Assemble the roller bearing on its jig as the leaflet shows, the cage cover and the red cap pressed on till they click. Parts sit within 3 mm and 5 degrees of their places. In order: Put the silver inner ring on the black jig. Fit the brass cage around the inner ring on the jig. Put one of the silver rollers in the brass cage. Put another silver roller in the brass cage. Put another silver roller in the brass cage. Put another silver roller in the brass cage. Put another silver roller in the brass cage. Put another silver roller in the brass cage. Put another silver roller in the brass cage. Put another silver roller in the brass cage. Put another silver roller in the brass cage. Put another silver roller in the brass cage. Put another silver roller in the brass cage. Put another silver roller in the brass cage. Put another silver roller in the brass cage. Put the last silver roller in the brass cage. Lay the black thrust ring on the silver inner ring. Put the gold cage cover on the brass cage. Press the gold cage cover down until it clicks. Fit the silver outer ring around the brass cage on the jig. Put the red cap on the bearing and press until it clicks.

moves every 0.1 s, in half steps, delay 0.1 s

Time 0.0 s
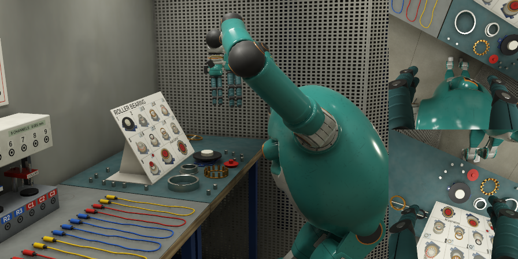C514 R521580711500600500504500400126t500425646i512574647m488574647e569541765 L531566621500600500497500600126t500575645i512426647m488426647e534528549

hold
R500494500 L502494501e490504502
R502478501499500502500e510474498 L504478500499500502500e479504508
R504460500e520450494 L504462500e475494511
R504448500501500503500e526434488 L504450500501500503500e481484513
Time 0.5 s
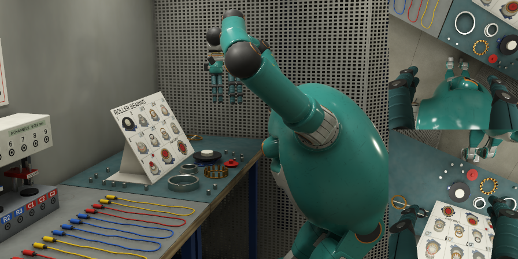C514 R521575711499600499504499400126t500425646i512574647m488574647e572536764 L532561621499600500497500600126t500575645i512426647m488426647e531527551

R504442500501500503500e527428484 L504442500e489478515
R503448499e526430486 L503448499499500502500e496474514
R502456501e527430484 L502456501e505470509
R501462503e526430481 L500462500e508472506
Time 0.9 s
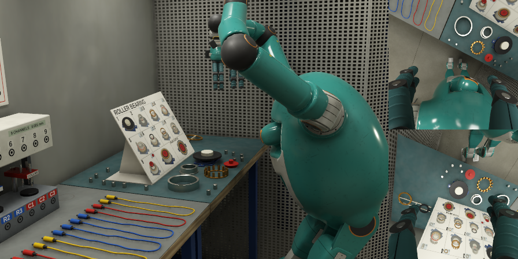C514 R522563711498600499504499400126t500425646i512574647m488574647e578520760 L533549621498600500497500600126t500575645i512426647m488426647e530521553

R499466502e526428477 L497466501e510478507
R496476500501500498500e522428473 L494476499499500497500e514484504
R492494498500500496500e509450476 L489494499501500494500e505502503
R492506498e496482489 L489506499e495514502
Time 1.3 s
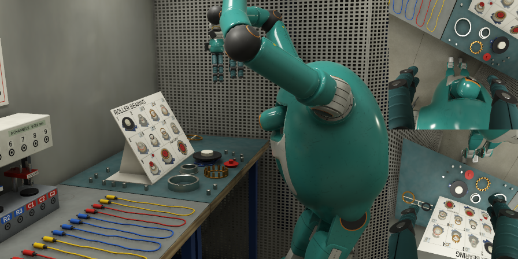C514 R521558711501600499503499400126t500425646i512574647m488574647e582505755 L531544621501600500497500600126t500575645i512426647m488426647e533518554

hold
R499498502
hold
Rt500501500i500499500m500499500
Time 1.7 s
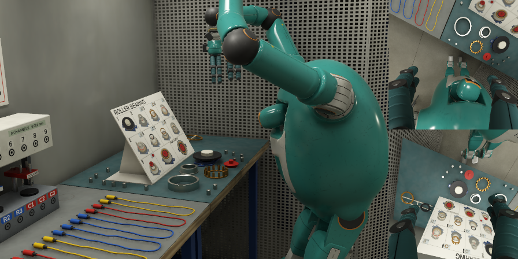C514 R521559711500600499504499400126t500425646i512574647m488574647e581506755 L531545621501600500497500600126t500575645i512426647m488426647e531520555

R500488500502504501500t500509500i500491500m500491500
R498476499502512501500t500512500i500488500m500488500
R501470498501512503500t500511499i500489499m500489499e501498498
R503472499t500508499i500490499m500490499e497504503
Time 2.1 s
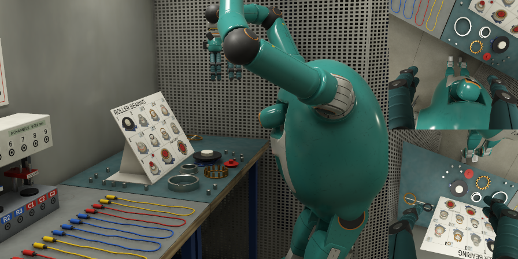C514 R521554711499600500497500400105t500438645i512560647m488560647e581505754 L531545621500600500497500600126t500575645i512426647m488426647e532520554

R502482501t500506500i500489500m500489500e495504502
R499492502t500506500i500488500m500488500
Rt500506500i500488500m500488500
Rt500507500i500488500m500488500
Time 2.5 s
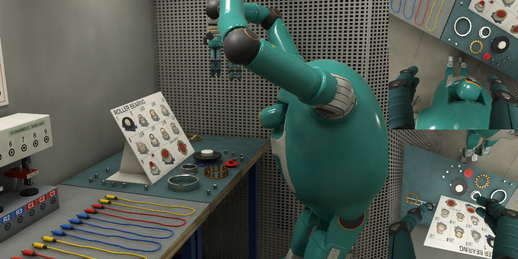C514 R521552711499600500497500400086t500445646i512548647m488548647e581505755 L531545621500600500497500600126t500575645i512426647m488426647e532520555

Rt500508500i500488500m500488500
Rt500509500i500488500m500488500
Rt500509500i500488500m500488500 B500501496
Rt500509500i500488500m500488500 B500503489
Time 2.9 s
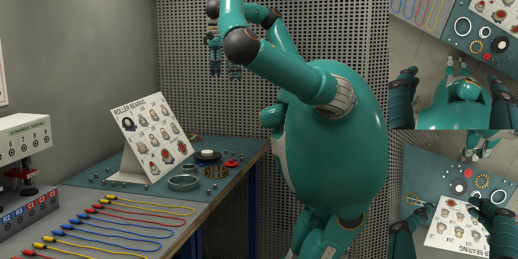C514 R521553712499600500497500400061t500455646i512533647m488533647e581505755 L531545621500600500497500600126t500575645i512426647m488426647e531520555

R501498498t500509500i500488500m500488500 B500505481
Rt500512500i500488500m500488500 B501508473
Rt500512500i500495500m500495500 B501510465
Rt500512500i500495500m500495500 B501512457
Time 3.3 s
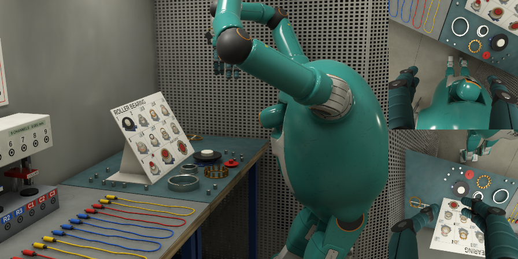C514 R527552715499600500489500401035t500468646i512521647m488521647e590505753 L529544624500600500505500600126t500575645i512426647m488426647e525520558

Rt500512500 B501514450
Rt500503499i500496499m500496499 B501516444
Rt500511496i500489497m500489497 B501517439
Rt500502500i500499500m500499500 B502518433
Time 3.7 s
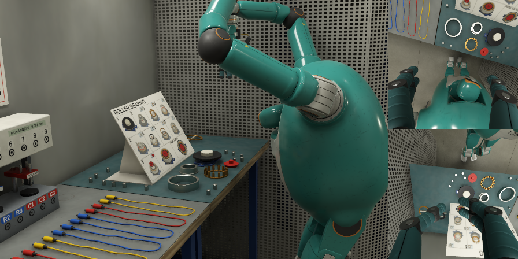C514 R540552720499600500473500404019t500479644i512515646m488515646e609505747 L527544630500600500522500598126t500575645i512426647m488426647e511520565

Rt500510497i500495498m500495498 B502520428
Rt500498502i500505502m500505502 B502521425
Rt500499501i500504501m500504501 B502522422
Rt500497502 B503522420
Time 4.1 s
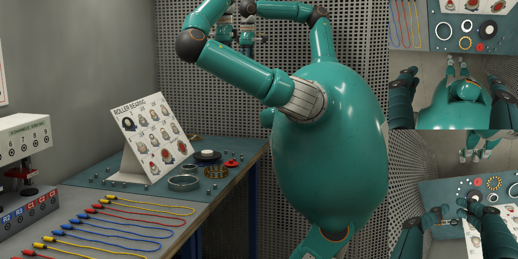C514 R559552723499600500451500413016t500482645i512516646m488516646e632505734 L526544639501600500543500590126t500575645i512426647m488426647e496520579

B503523419
B503523418
B502522418
B502522420
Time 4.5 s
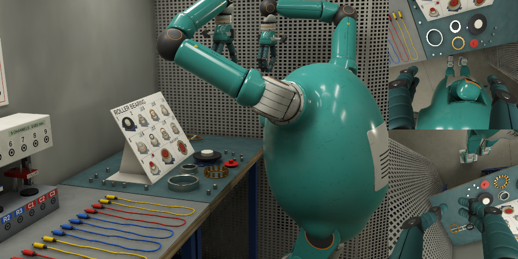C514 R579552722499600501431500428019t500481645i512517646m488517646e653506714 L526544648501600500564500576126t500575645i512426647m488426647e482520598

B502522422
B503521425
B502520429
B502518433
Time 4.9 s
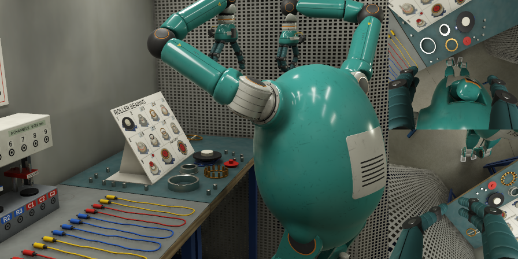C514 R597552716500600501416500445019t500481645i512517646m488517646e667505692 L529544657500600500580500560126t500575645i512426647m488426647e475520618

B502517438
B501516444
B501514451
B501511458
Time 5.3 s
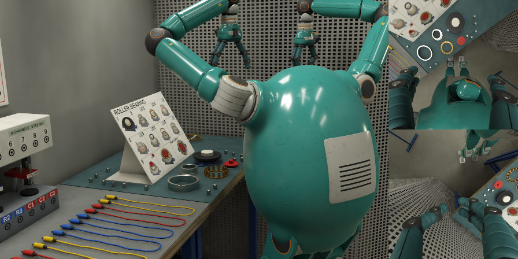C514 R610552709500600501408500461019t500481645i512517646m488517646e675505673 L532544662500600500589500545126t500575645i512426647m488426647e472520634

B501509465
B500508473
B500506481
B500503489
